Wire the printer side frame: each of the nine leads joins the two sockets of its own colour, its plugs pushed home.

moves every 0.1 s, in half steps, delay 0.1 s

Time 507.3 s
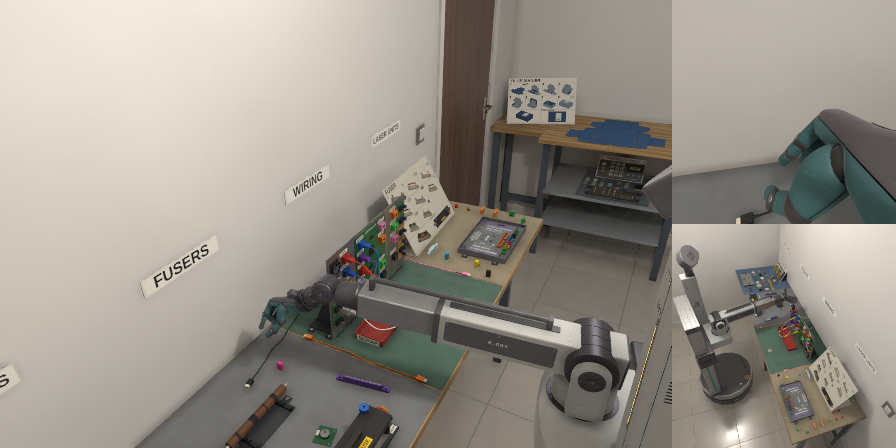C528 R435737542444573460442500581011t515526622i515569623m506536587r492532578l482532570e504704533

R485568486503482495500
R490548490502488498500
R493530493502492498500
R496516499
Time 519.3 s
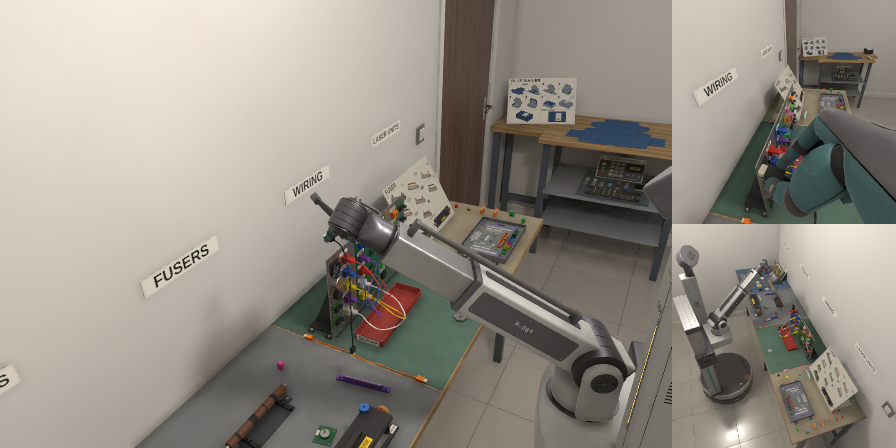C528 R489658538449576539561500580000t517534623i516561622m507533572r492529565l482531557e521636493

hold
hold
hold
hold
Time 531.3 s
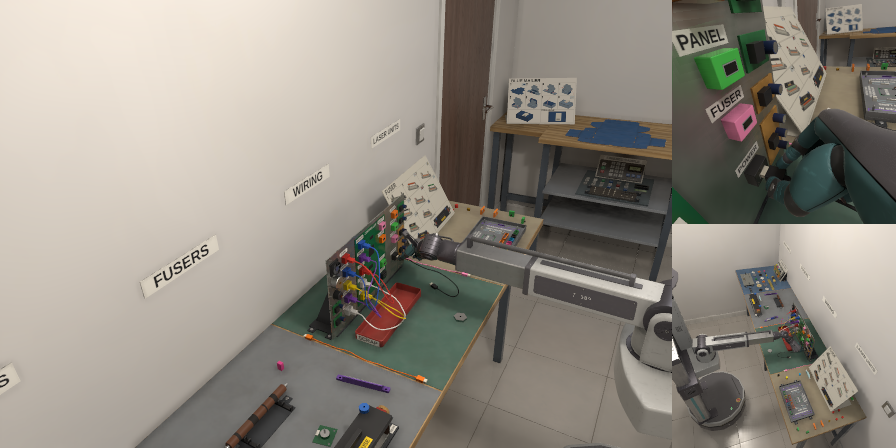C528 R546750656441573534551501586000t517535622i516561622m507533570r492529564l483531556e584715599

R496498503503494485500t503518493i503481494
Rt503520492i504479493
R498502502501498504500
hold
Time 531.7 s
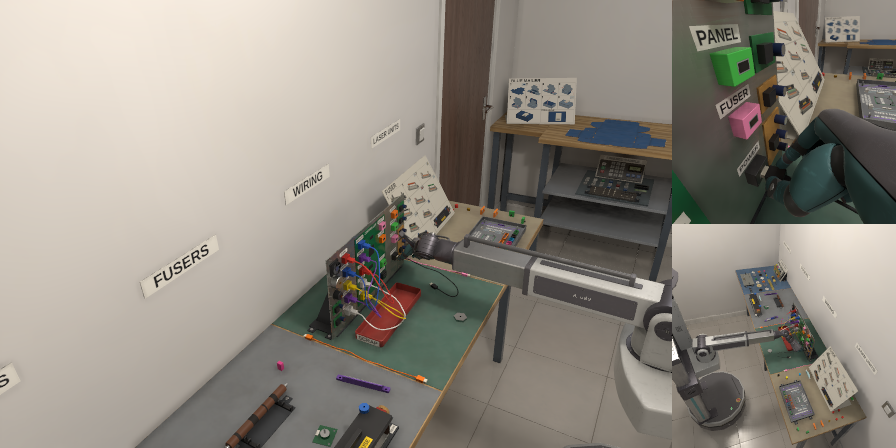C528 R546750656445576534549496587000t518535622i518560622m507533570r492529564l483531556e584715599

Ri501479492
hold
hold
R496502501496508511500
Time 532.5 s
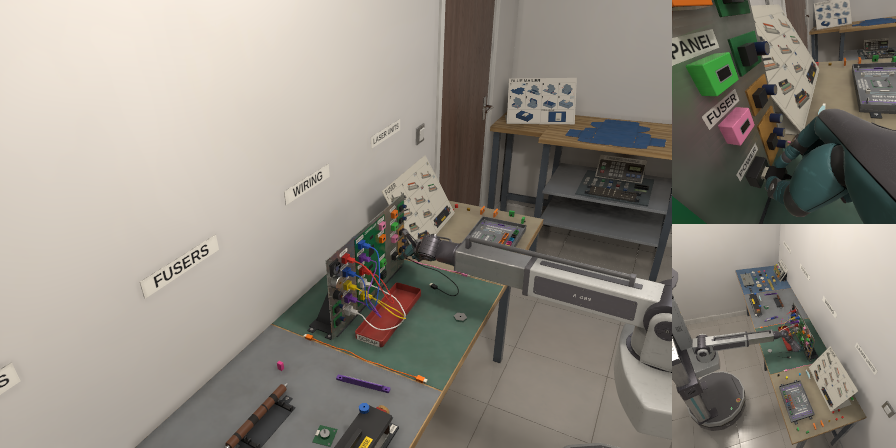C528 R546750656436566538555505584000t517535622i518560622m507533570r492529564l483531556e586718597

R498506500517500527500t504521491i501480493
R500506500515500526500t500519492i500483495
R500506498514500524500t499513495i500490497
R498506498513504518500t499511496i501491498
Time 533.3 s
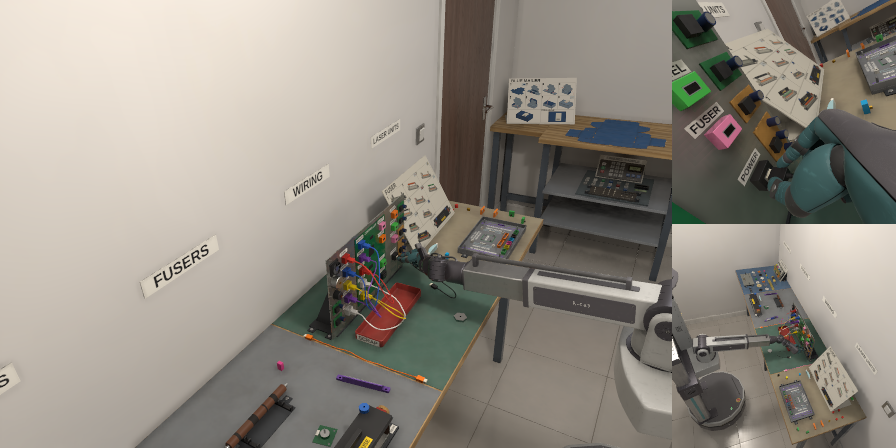C528 R546751656422540547553505584000t515536622i516562622m507533570r492529564l483531556e592729594

R494496501481512497500t502518493i503482495
R494498501487506496500t503520492i503480494
R496500503500492498500t503521491i503478493
R497504505511486502500
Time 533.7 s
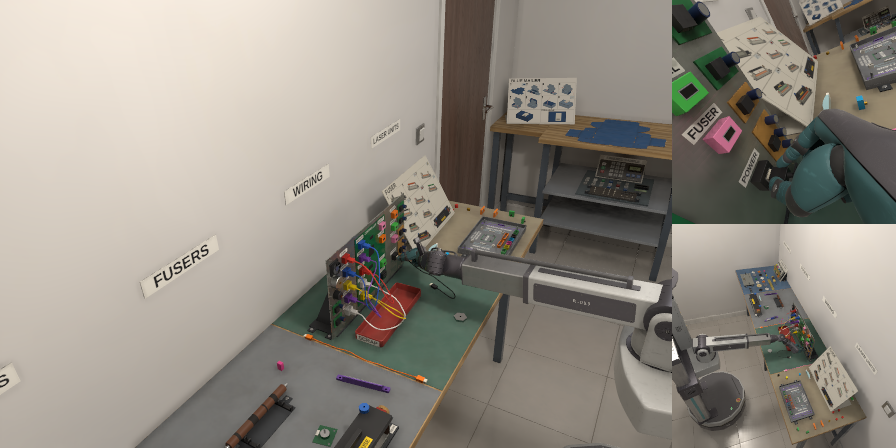C528 R545750656424545546556512582000t514536622i516561622m507533570r492529564l483531556e590726594

R497506505515488505500
R494504501505502505500
R491502497492516501500
R492500499491508497500
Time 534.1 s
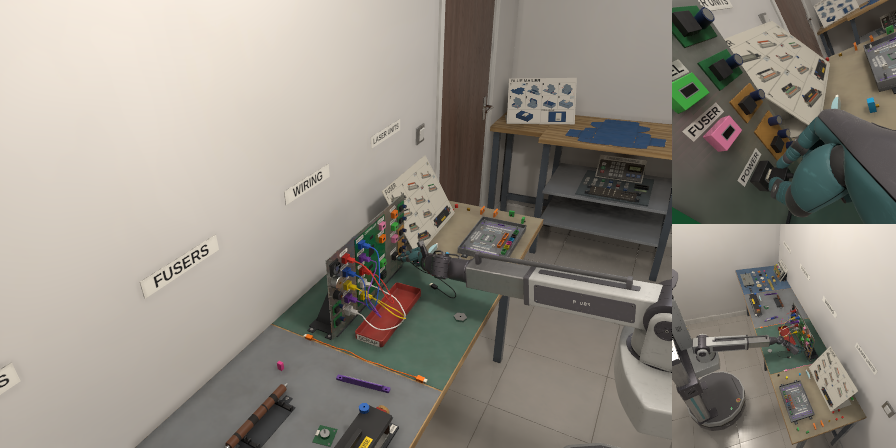C528 R545751656421540546553509584000t514536622i516561622m507533570r492529564l483531556e591728594

R494500503499496496500
R496500503501494496500
hold
hold
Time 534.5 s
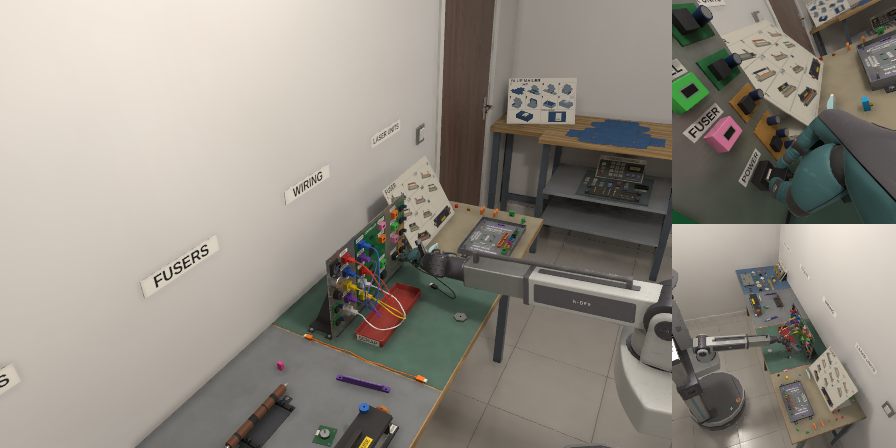C528 R545751656422543545554509584000t514536622i516561622m507533570r492529564l483531556e591727594

R492502499505510503500
R490504500507518507500
R490502502503506506500
R493502505496492501500
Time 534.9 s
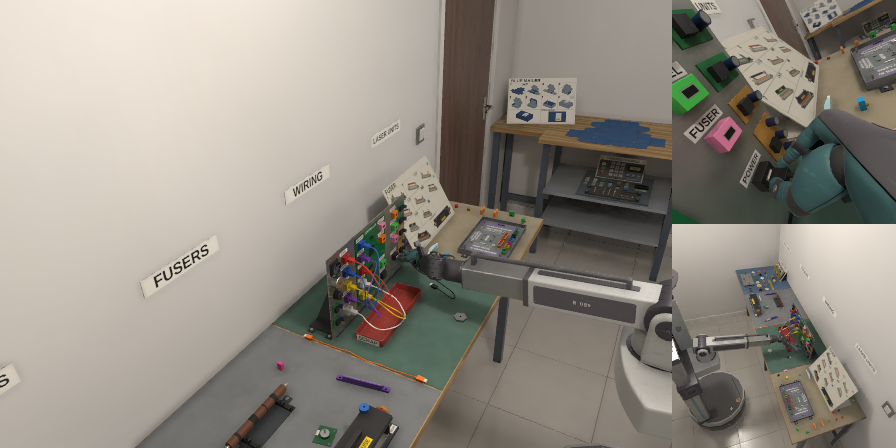C528 R545751656424539552559508580000t513537622i516561622m507533570r492529564l483531556e588729593

R491500506487498498500
R489498504483512497500
R489500504487506496500
R493502505498492498500
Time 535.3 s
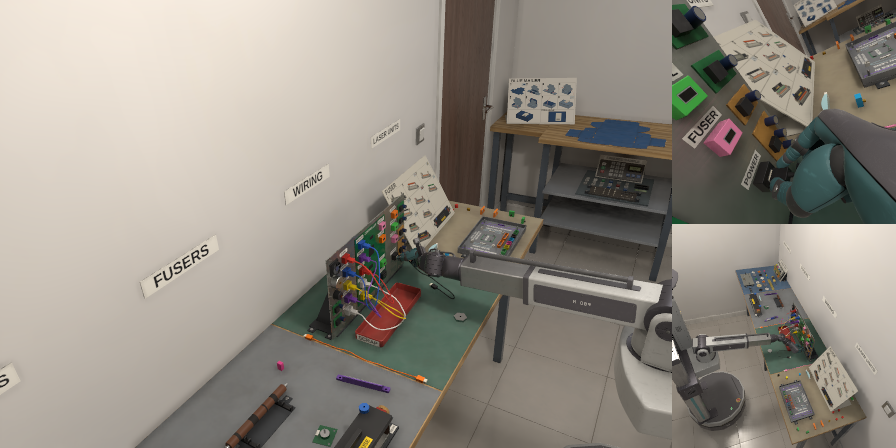C528 R545750656425544550561514578000t512537622i516561622m507533570r492529564l483531556e587725594

R495506505509486504500
R495508505514488508500
R492504501503502506500
R490502500492514501500
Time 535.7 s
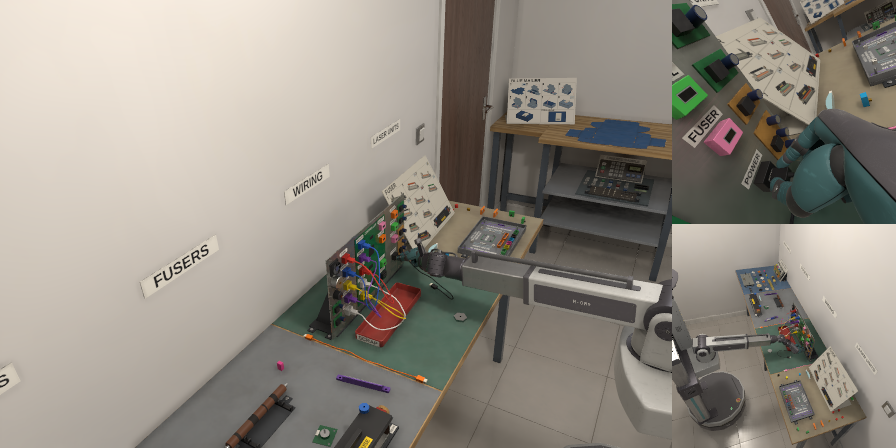C528 R545750656421539547555512583000t513537622i516561622m507533570r492529564l483531556e590728594

R490502502491508497500
R492500503497496494500
R492500503501494496500
hold
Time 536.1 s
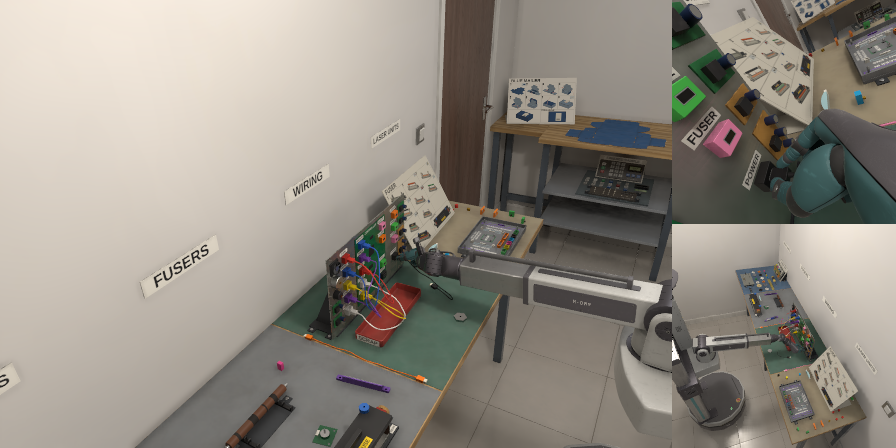C528 R545750656423542548558514580000t512537622i516561622m507533570r492529564l483531556e588726595

hold
R490502502497506496500
R488500502497510494500
R489500504499502496500
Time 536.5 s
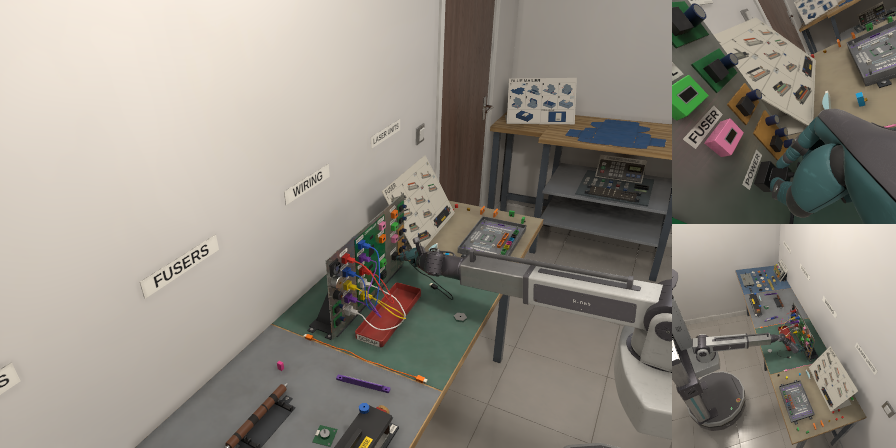C528 R544750656425543550560514579000t512537622i516561622m507533570r492529564l483531556e586726594

R491504506500492500500
R491504504501494504500
R488504502503502504500
hold
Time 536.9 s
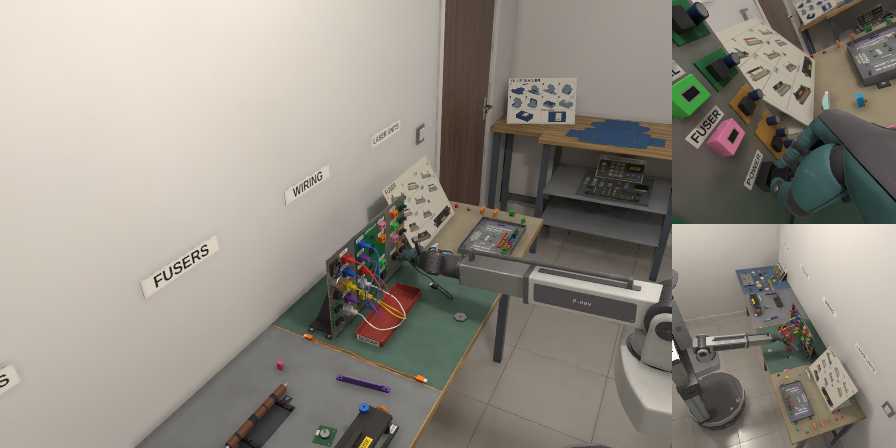C528 R544750656424543549559514580000t512537622i516561622m507533570r492529564l483531556e587726595

hold
hold
R488502502497506496500
R486502502497508494500
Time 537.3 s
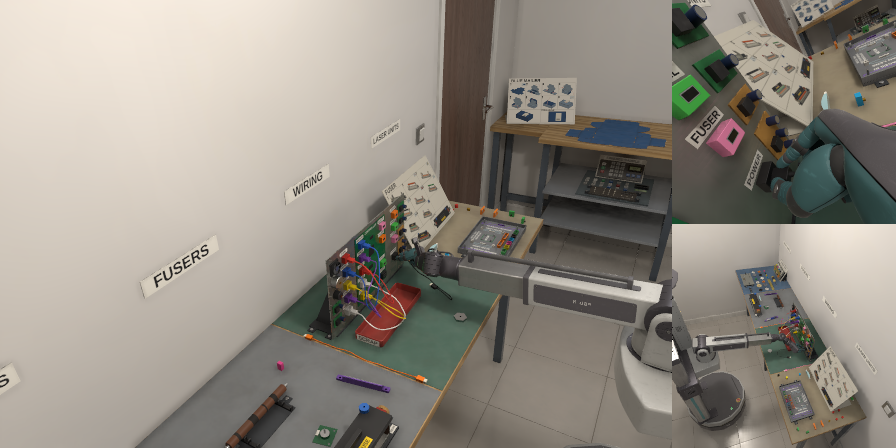C528 R544750656425542551561513578000t512537621i516561622m507533570r492529564l483531556e585726594

R487502504498500498500
R489504506500490502500
R489504506503492504500
R489504504503502504500
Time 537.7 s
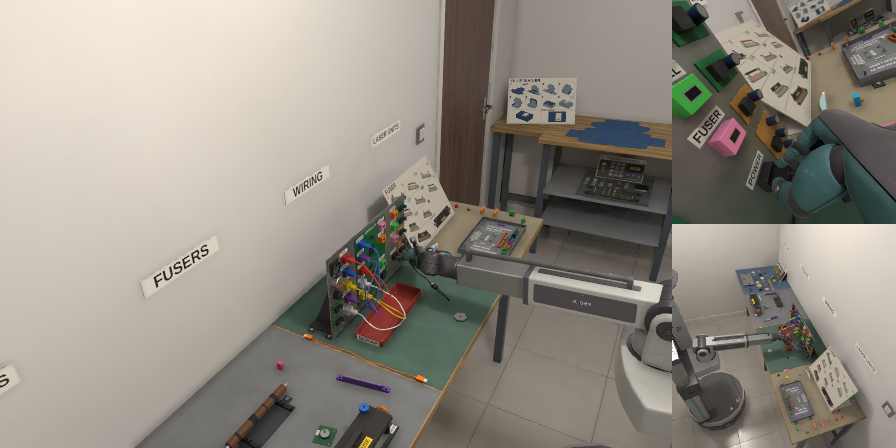C528 R544750656425543550560513579000t511538621i516562622m507533570r492529564l483531556e586726594

R488504502
hold
hold
R494502501t506515494i503482495
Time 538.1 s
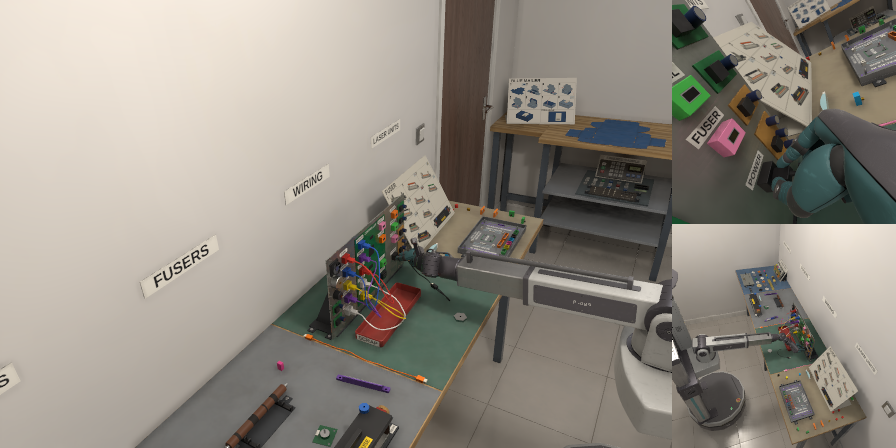C528 R544750656425541552562513578000t511538621i516562622m507533570r492529564l483531556e585727594

R498502500t505512496i502486496
R498500500t505510497i502488497
R500500500t504508498i501490498
Rt504507498i502491498m500500501r499500500l500500502
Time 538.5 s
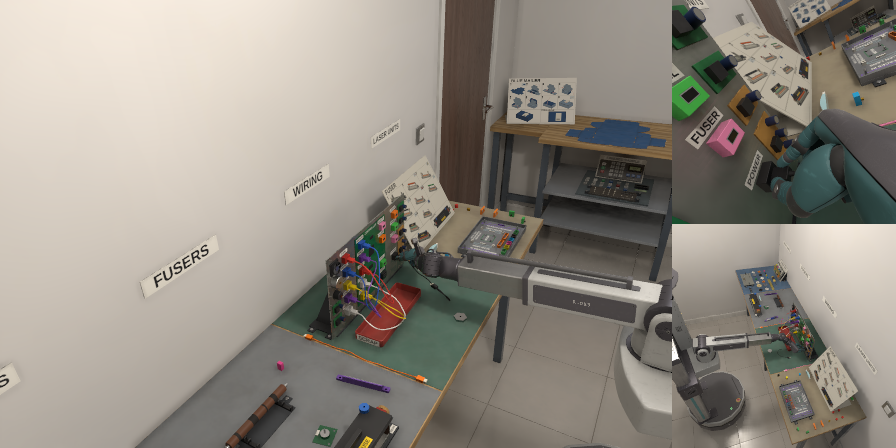C528 R544750656425541552561513578000t512537622i516563622m507533571r492529564l483531557e586727594

R500500498t503506498i501491498m500500502l501500503
Rt503505499i501493499m500500504r499501502l501500504
Rm500500505r500501503l501500505
Rm500501505r500500503
Rr500500502l501500504
Rm500501502
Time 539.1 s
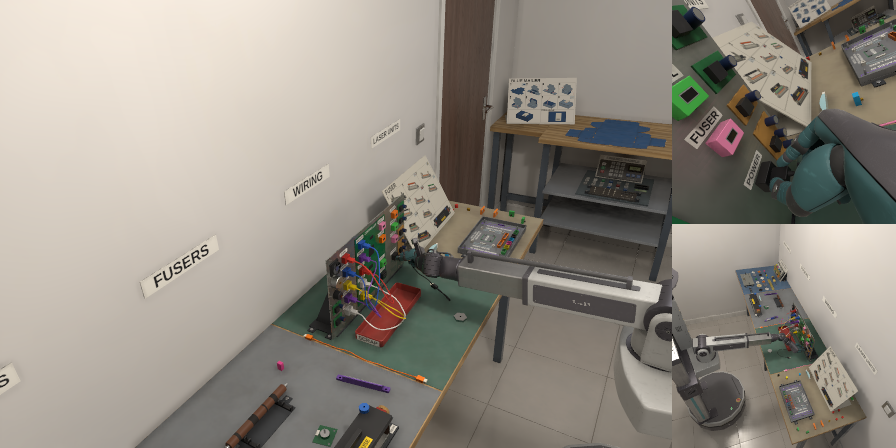C528 R544750656425541552561513578000t513536622i516563622m507533576r492529569l483531561e586726593

Rm500500502
R500500500t503501499i500496499m500500503r500500502l500500502
R500500502t502495500i499501500m499502506r499500504l500500502
Rt502491500i499505501m499503508r499500505l499502507
R502500500t501491500i499506501r500500504l500502507
R511494494503494493500m500501504r500501503
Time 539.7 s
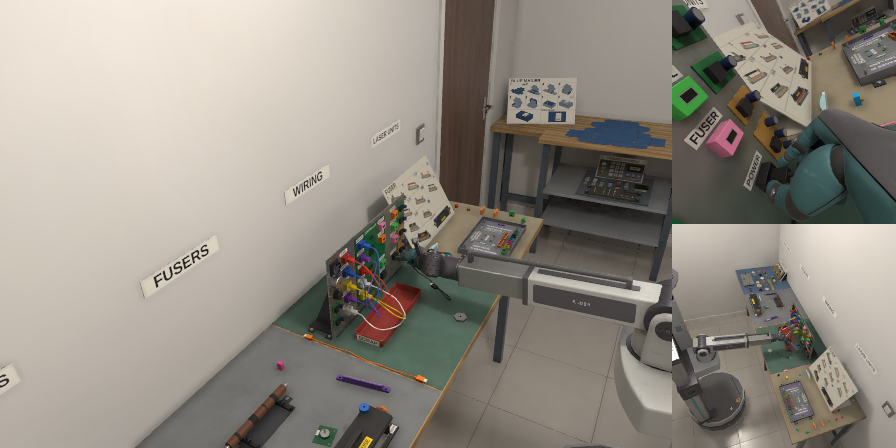C528 R544750656425541552561513578005t515530622i515566623m506536584r491530575l482531567e586726594

R522486488506488487500t500498500i500502500r500501502
R526478477507488481500r500501501
R525474467506490475500
R519476450498502476500
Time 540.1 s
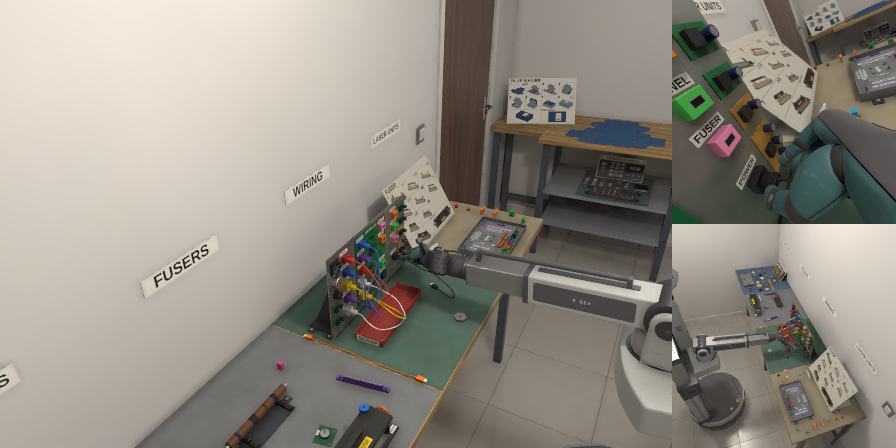C528 R550746651427550547556502583011t515527622i515569623m506536587r492531578l482532570e593722589

R514480432488518480500
R513494425487528482500
R515506424487532484500
R524518433485534486500
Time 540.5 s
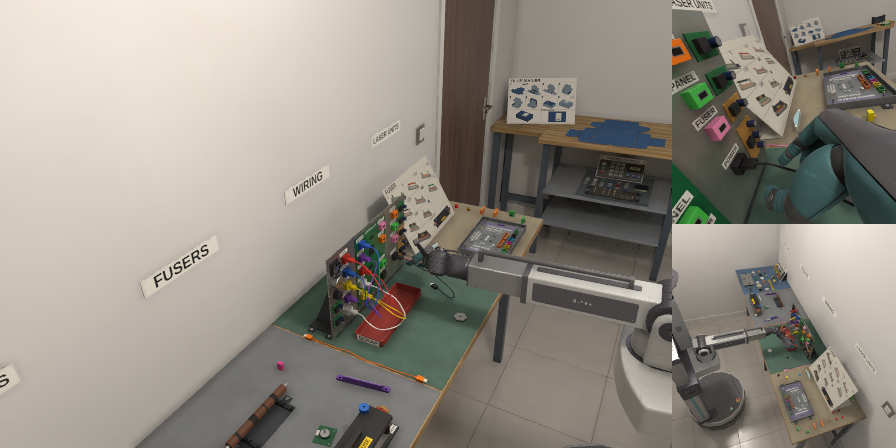C528 R553744638441561553567500574011t515527622i515569623m506536587r492531578l482532570e589716579

R536526441486534488500
R546532451488534490500
R551536458488536492500
R553538466486534492500
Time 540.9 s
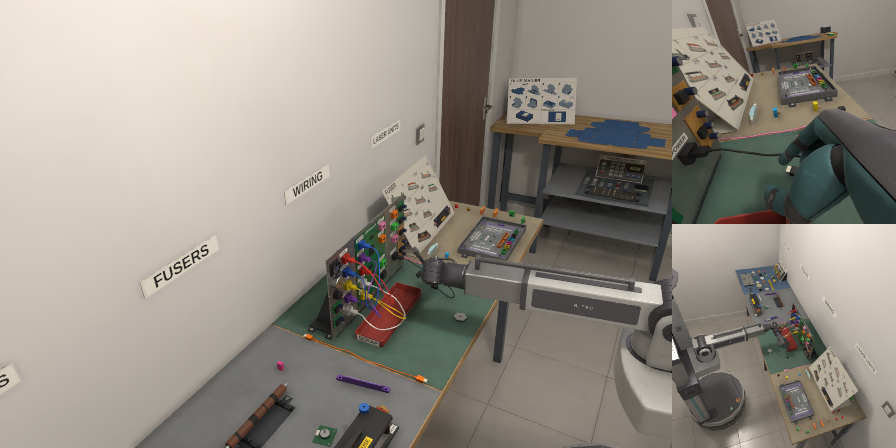C528 R564751624463571559585501553011t515527622i515569623m506536587r492531578l482532570e584717568

R548534471489530494500
R535526479491524496500
R522516488495516497500
R511508496497508496500
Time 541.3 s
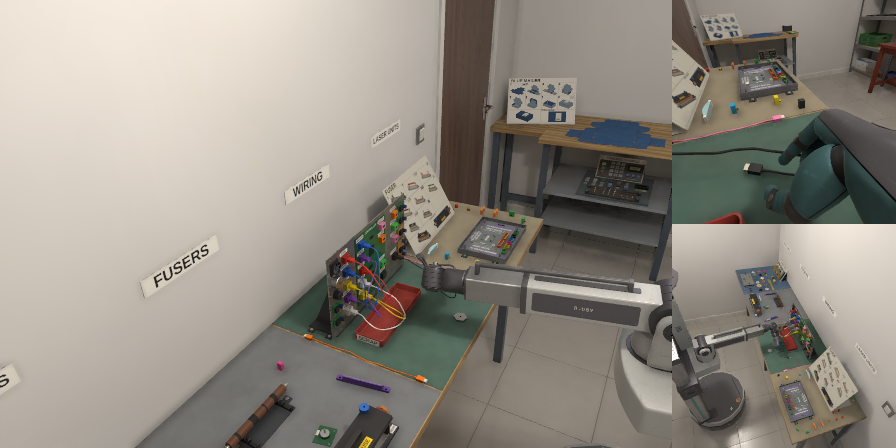C528 R573757619475576560593500538011t515527622i515569623m506536587r492531578l482532570e584719566

hold
R498502502
hold
hold
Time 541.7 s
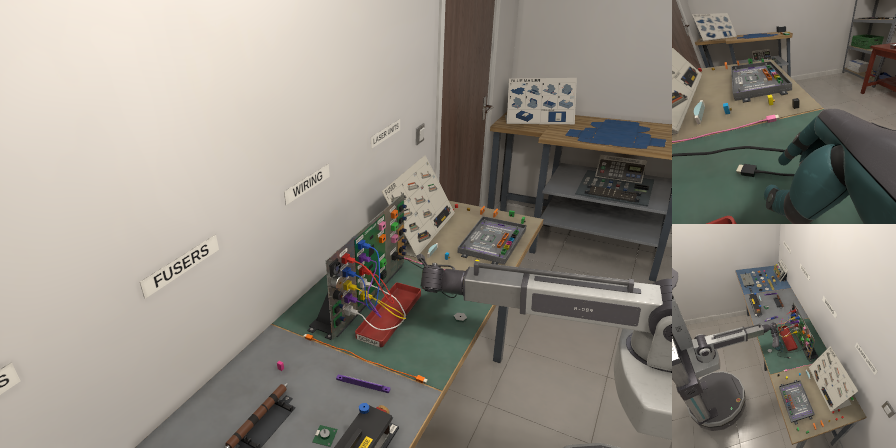C528 R573757619477577560593500537011t515527622i515569623m506536587r492531578l482532570e583720567

hold
R500512510500504500500
R500522520500510500500
R499530529500514500500
R498532533500514500500
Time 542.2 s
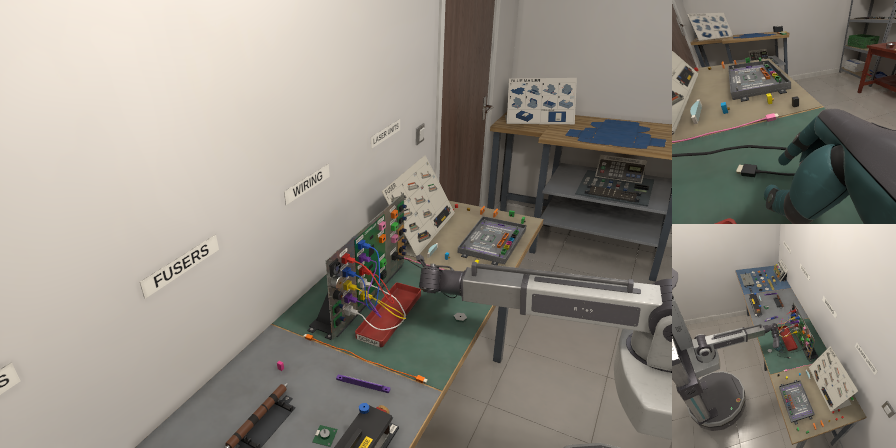C528 R573760622480577561595500532011t515527622i515569623m506536587r492531578l482532570e580723571

R499526537500510500500
R499520537500508500500
R500512535
R500508535
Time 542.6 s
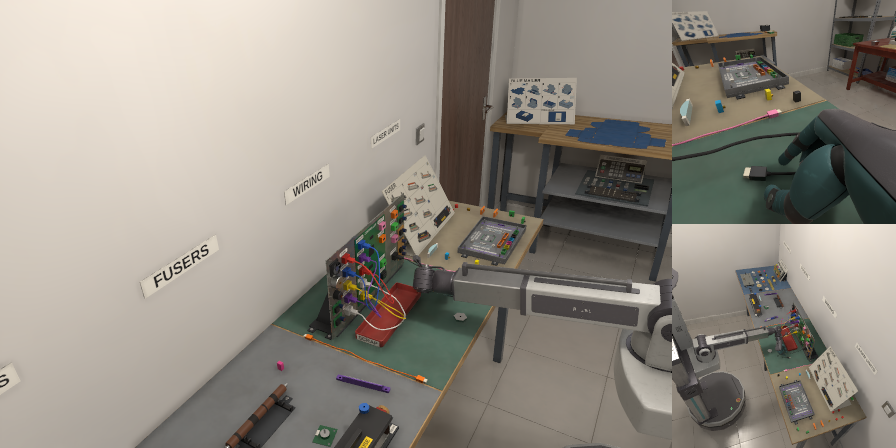C528 R573766629484577562597500525011t515527622i515569623m506536587r492531578l482532570e577727578

R499510531
R499514527
R499520518
R499524508
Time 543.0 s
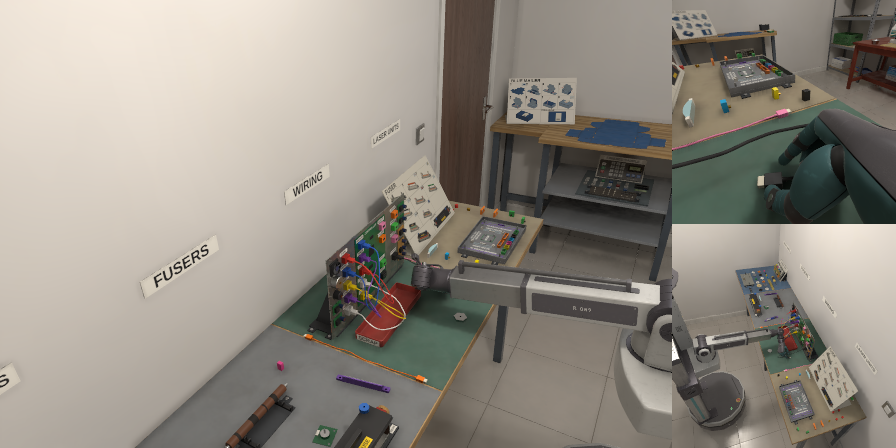C528 R573768635484577562597500525011t515527622i515569623m506536587r492531578l482532570e577729583

R498520502
R498512500
R499512504498500500500
R499510504
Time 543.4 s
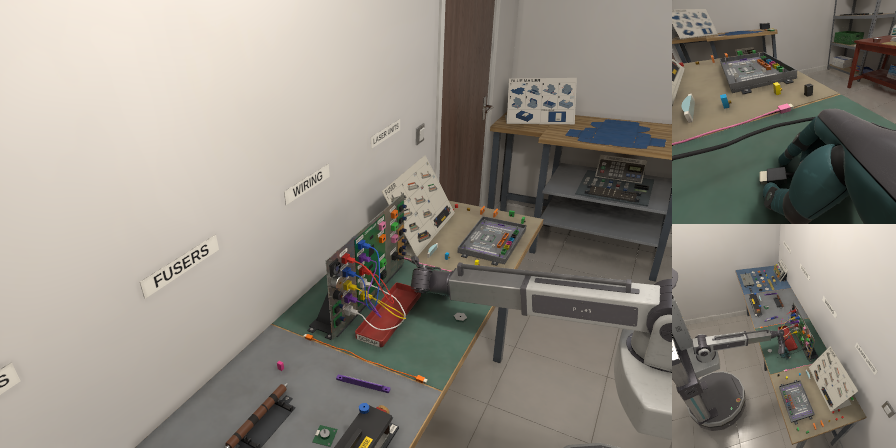C528 R573771636484576563597500525010t517528622i515569623m506536587r492531578l482532570e577732583

Rt498503500i500498500m500499497r500500497l500500499
R499510504m500498496r500499496l501500497
Rt498505499i500496499m500498496r500499496
R499510504500494500500t498510498i500491499m500498496r500499496l501499496
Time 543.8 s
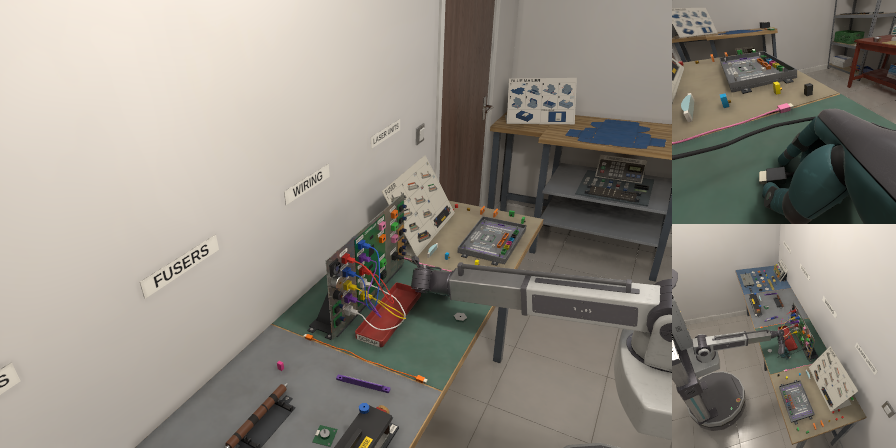C528 R573771636484577562597500525009t518528622i516568623m506535585r492531576l482532569e577732583

R499510504500488500500t498507498i500493499m500498496r500499496l501499496
R497510505500484500500m500499496r500499496
R493510505498484500500t499504499i501492498m500499496r500499496l501500497
R493508505498488500500t500509497i502486497r500499496
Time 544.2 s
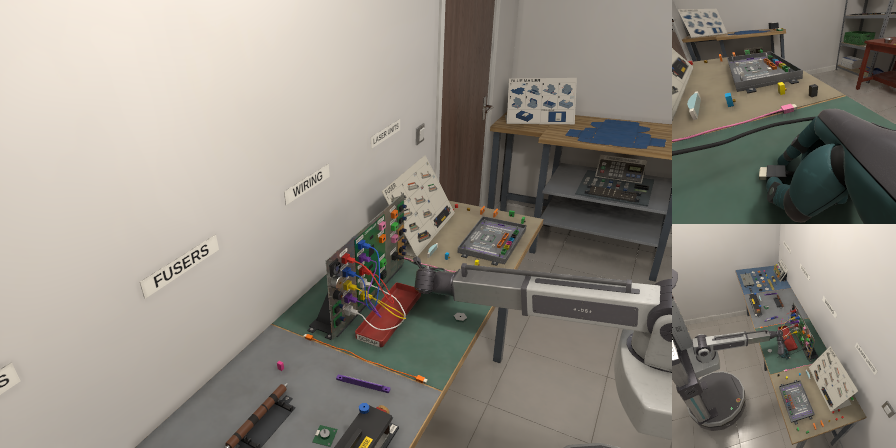C528 R574771636480576561595499532001t517534620i516566623m506533580r492530572l483531564e580732582

Rt500512496i502482496m501499496r500499496l501500497
Rm501499496r500499496l501500497
R494506503m500499496r500500496l501500497
R494496501t500512496i502483495m500500497
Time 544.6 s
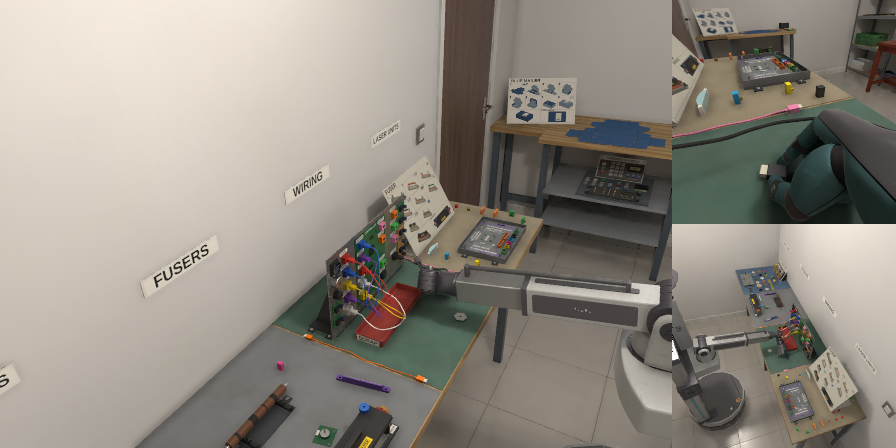C528 R573771636477577560593499536000t517537620i516563622m507532575r492528568l483531560e582732582

R493480497m500500497r500500497l500500498
R495462495t500512497i502486497r499500497
R495454493t500508498i501492498m500500497
R495462495t500506499i501494499m500501499l501500501
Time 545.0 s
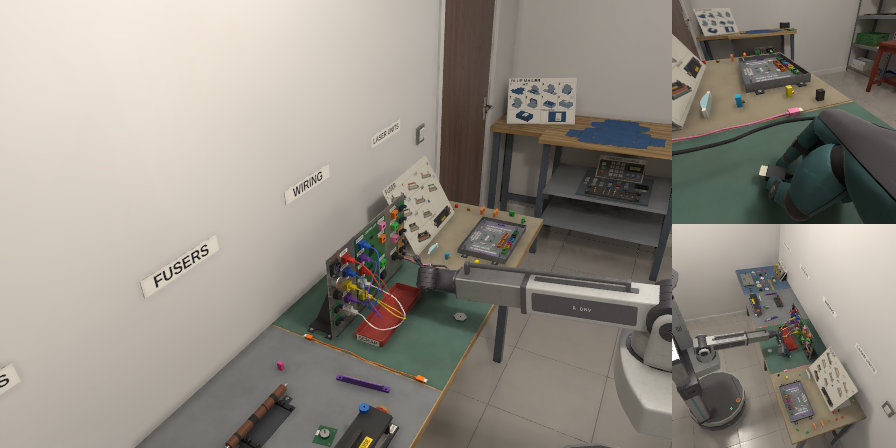C528 R572765635477577560593500537000t516535621i516562622m507532572r492528564l483531557e581726581

R498474498t500508498i501493498m500501500r500501499
Rm500500502l501500502
hold
R498500500
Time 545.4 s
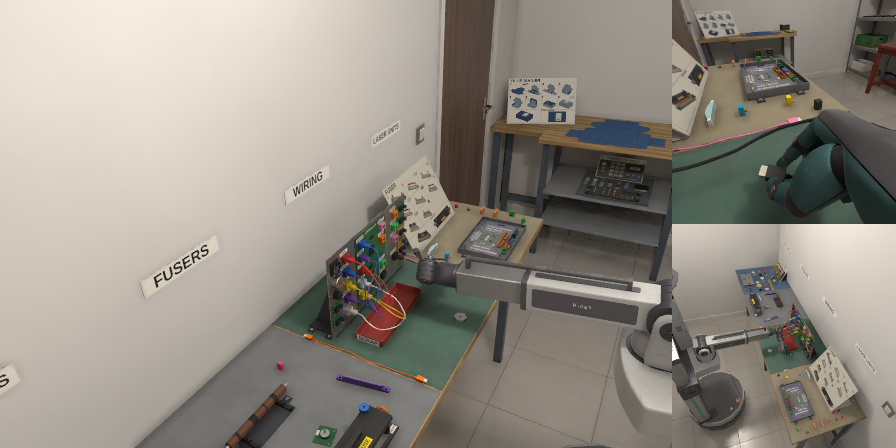C528 R572761634476577560593500537000t516535622i516562622m507533572r492529565l483531557e581723580

hold
hold
hold
R486496501500492500500t500509497i501490498
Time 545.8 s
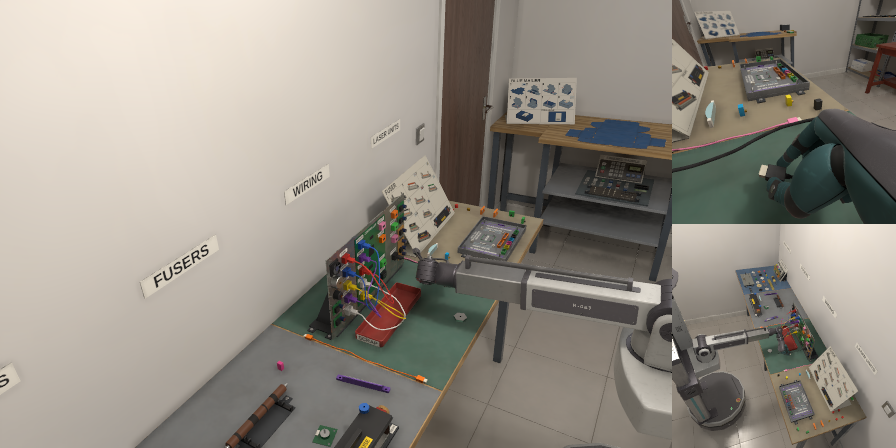C528 R572761634476577560593500537000t516535622i516562622m507532572r492529565l483531558e581723580

R471494497500482500500t500510497m500500499l501500500
R458490493500472500500m500500498
R450488493500466500500
R446488493500464500500t501512496i502489497
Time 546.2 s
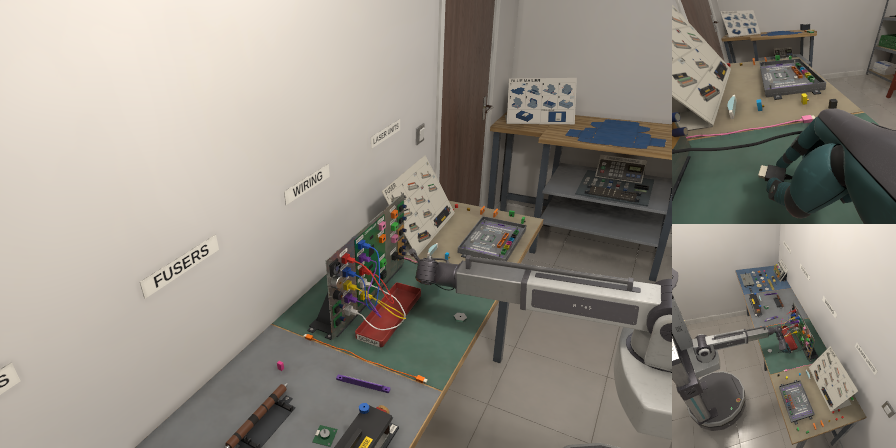C528 R563759633466577554585500553000t516534622i516561622m507532571r492529565l483531557e580721578

R446488493500464500500t501514495i502487497
R446488493500462500500t501516494i502485496
R446488495500462502500t502518493i503483495m500500499
R443490498500466502500t502520492i503482494
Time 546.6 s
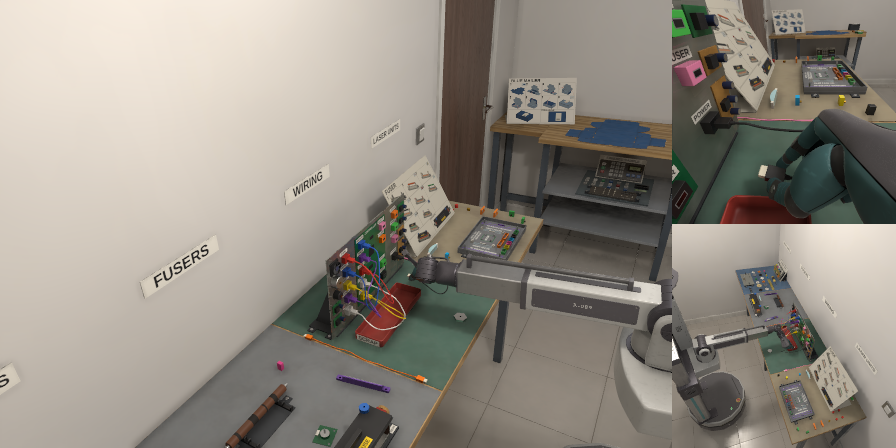C528 R551756631453577543567500574000t516535622i516560622m507532570r492529565l483531557e580719576

R442494502500470500500t502522490i504480493
R445498510500478500500t502522491
R452504515500488502500t502521491i502479493
R464506515
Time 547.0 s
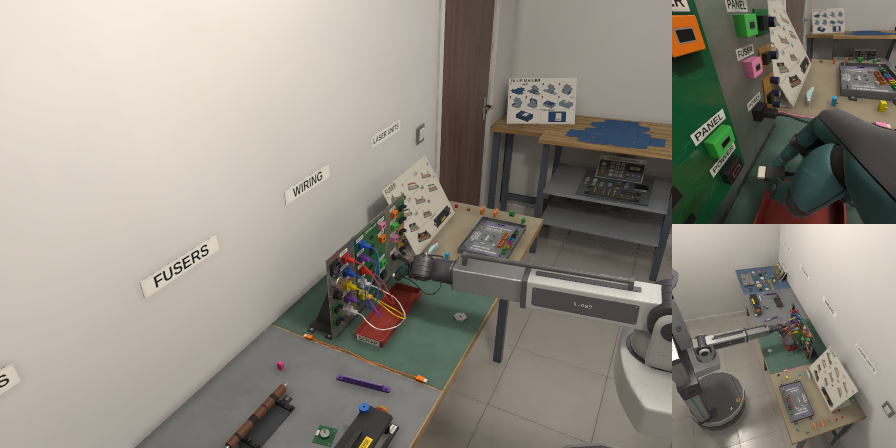C528 R540755632446577535554500584000t515536622i521561622m507532570r492529565l483531557e577718578

R475506511t503515494i499485495r500500498
R489504506t502510497i501490498l500500499
hold
Rt501510497
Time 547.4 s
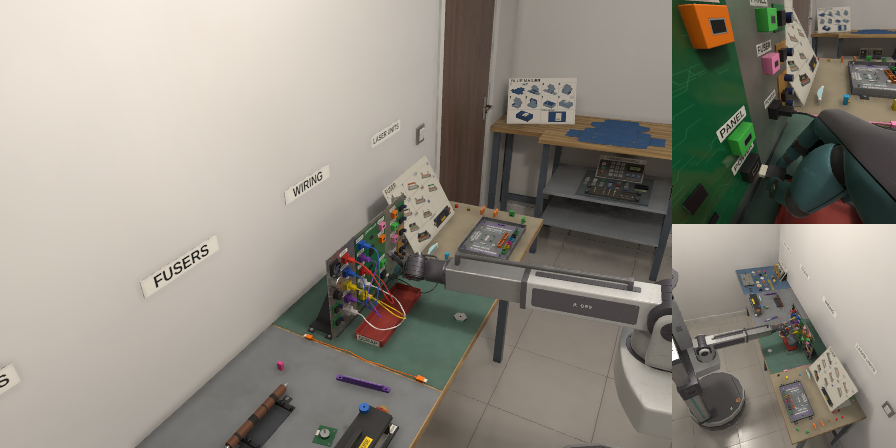C528 R535756634446576535554500584000t516535622i516562622m507532570r492529564l483531556e573719581

Rl501500501
hold
R496502503498506500500
R494502503496512503500
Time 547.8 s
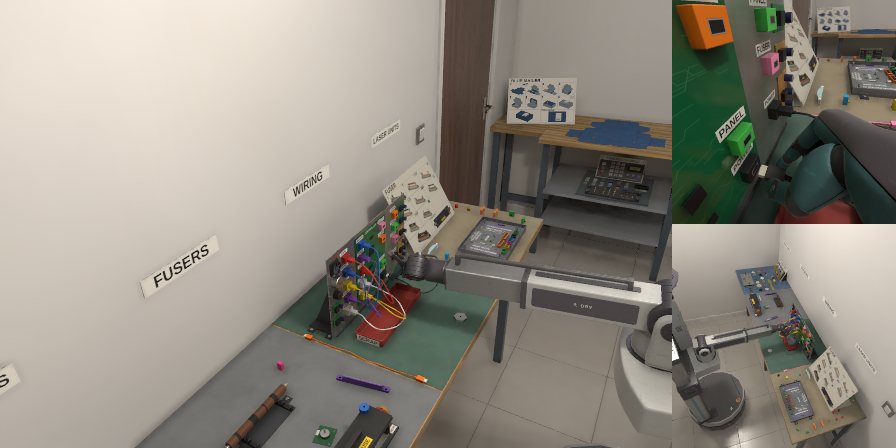C528 R536756634446576535554500584000t516534623i516561622m507532570r493529563l483531556e573719581

R492504503496514503500
R492504503496516503500
R492502503
R492502503500504500500
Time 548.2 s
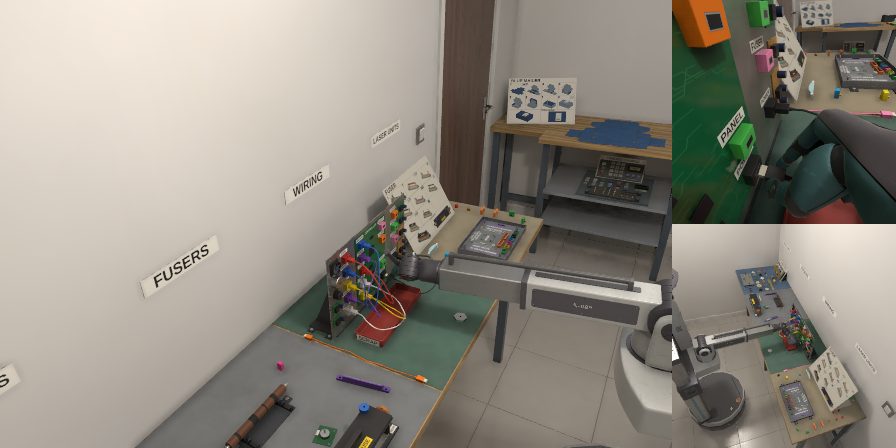C528 R534757635448576539563503578000t516534623i516561622m507532570r493529563l483531556e567719581

R495500505
R496500503
R496498503501500496500t502513495r499500499
R494498503501498494500t502515495i502488497
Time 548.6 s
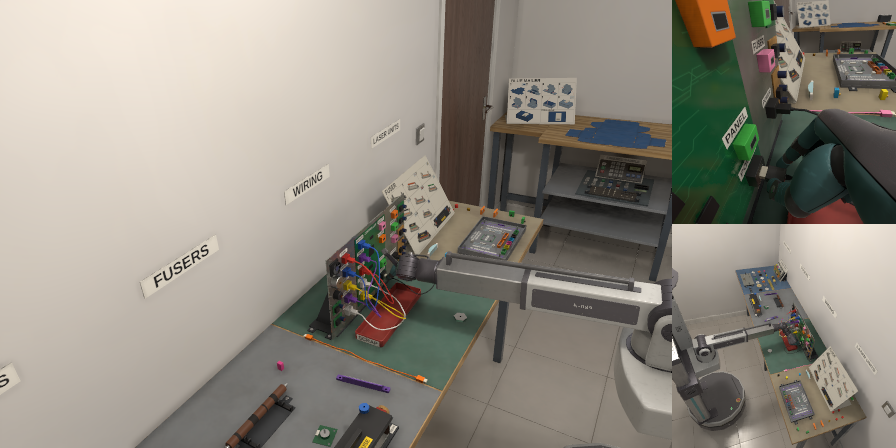C528 R533757635449576539564503577000t515534622i516561622m507532570r493529563l483531556e566719582

R497498505498494498500t502517494i502486496
R499500504497492507500t503518493i503484495
R498502502499498514500t504520491i503481494
R498502502499506516500t504521491i503479493
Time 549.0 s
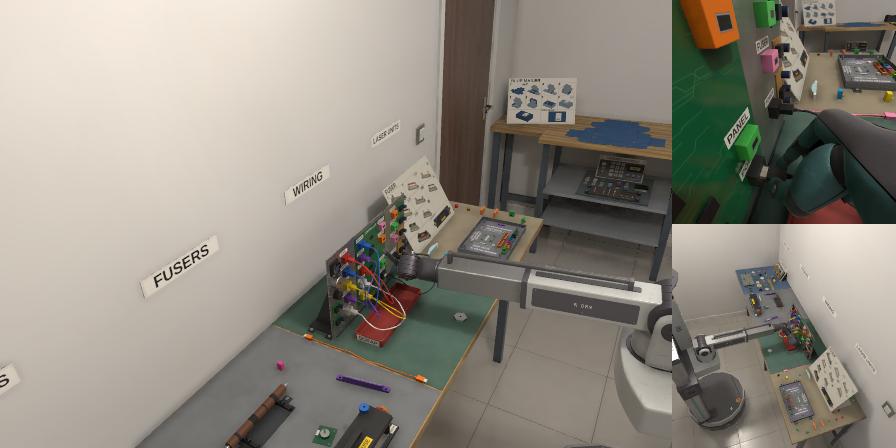C528 R533757635446575537561505579000t515536622i516561622m507532570r492529563l483531556e568719582

R496500501498510511500
R494498501500510500500i504478493
R494498501502502489500
R496498503503494485500
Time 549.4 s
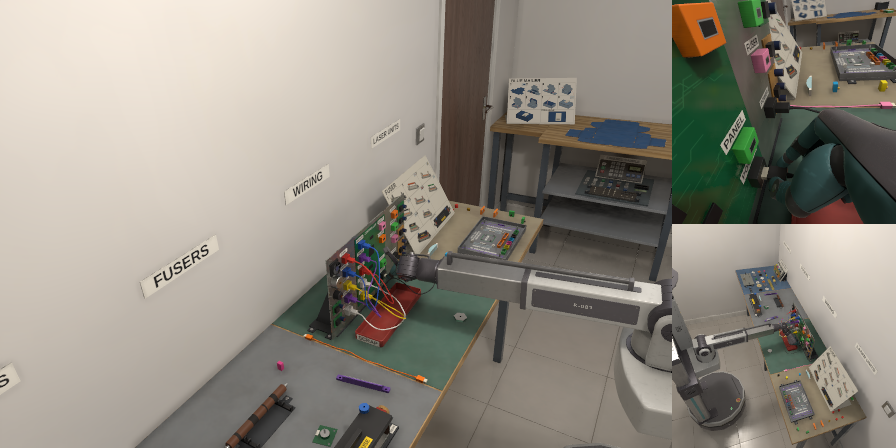C528 R533757635447575540565506575000t514536622i517561622m507532570r492529563l483531556e566719582

R496500503503494493500
R496500503501496504500
R496500503499498506500
Rt506520491
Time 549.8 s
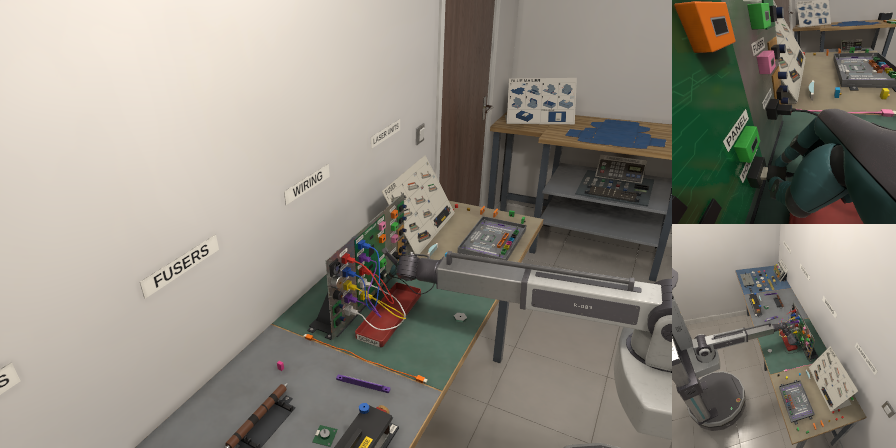C528 R533757635447575539563504577000t514536622i518561622m507532570r492529563l483531556e566719582

hold
hold
R496498503496508503500
R498498502493516505500
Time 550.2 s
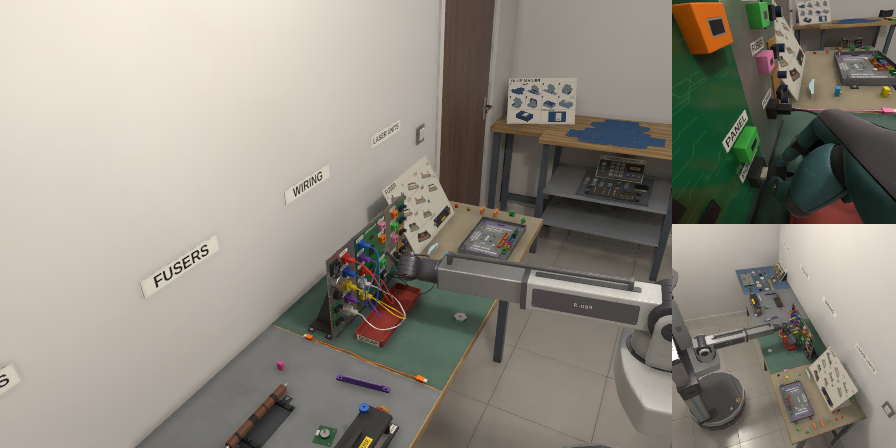C528 R533757635447575539564505577000t515536622i518561622m507532570r492529563l483531556e567719582

R496500501499516508500
R496502501508510509500
R497502505505498507500
R499500506495488505500t508521491
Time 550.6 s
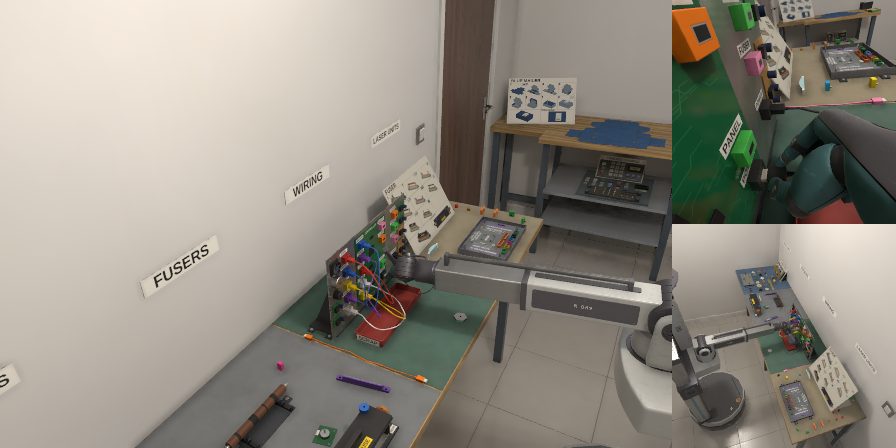C528 R533756635446572545570508571000t514536622i518561622m507532570r492529563l483531556e565719581

R497498507486492499500
R493496505484502491500
R491498504497508492500
R492502501508508497500
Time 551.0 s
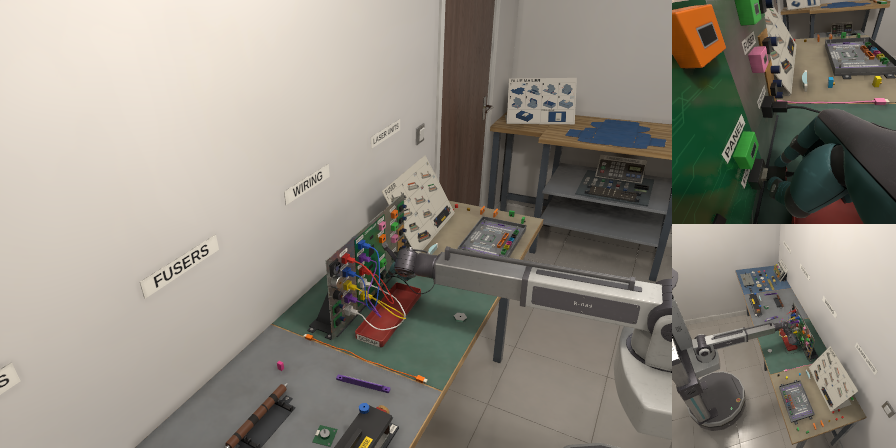C528 R533756635447577537569513571000t515536622i518561622m507532570r492529563l483531556e565716584

R494502501509502503500
R494502503503494506500
R497502505
hold
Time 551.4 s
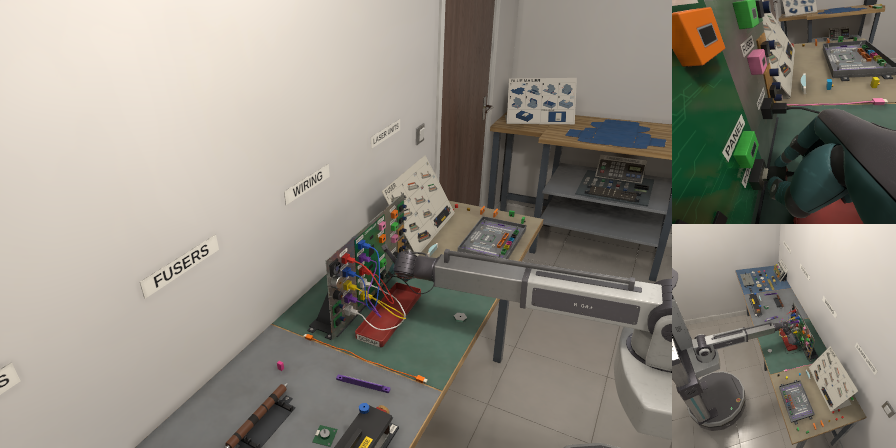C528 R533756635446574540569511572000t515536622i518561622m507532570r492529563l483531556e565718583

Rt509521491
R494502503
R494502503502500502500
R496504503508500509500
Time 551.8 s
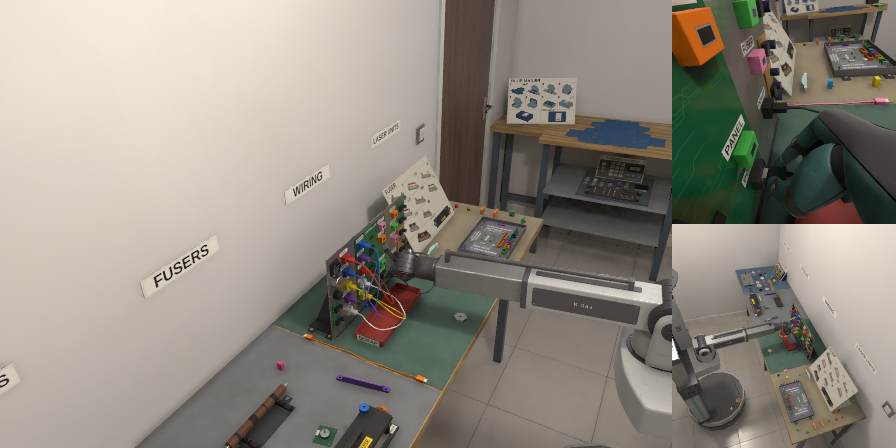C528 R533756635446574540569511572000t516536622i518561622m507532570r492529563l483531556e565718583

R498506502513500516500
R498506502516500520500
R496506503516502521500t501522491
R496506501518500521500
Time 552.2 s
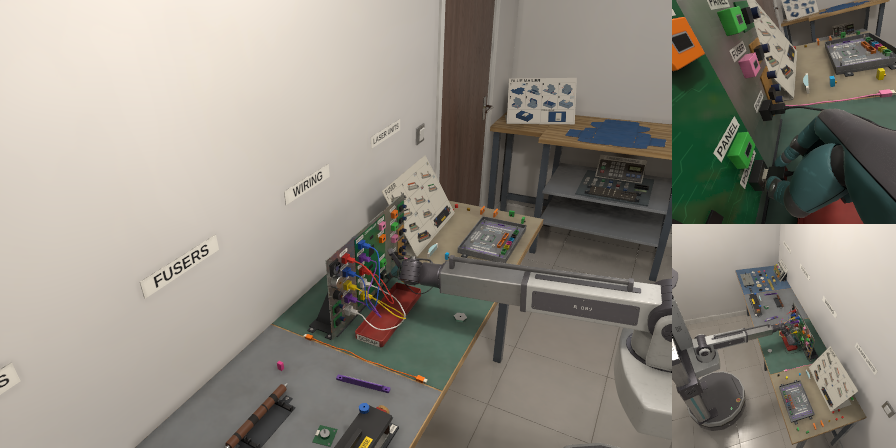C528 R533757635438562548568512572000t516536622i518561622m507532570r492529563l483531556e569724579

R496504501518500521500
R498506500516500521500
R496504501516500520500
R494504501515504514500
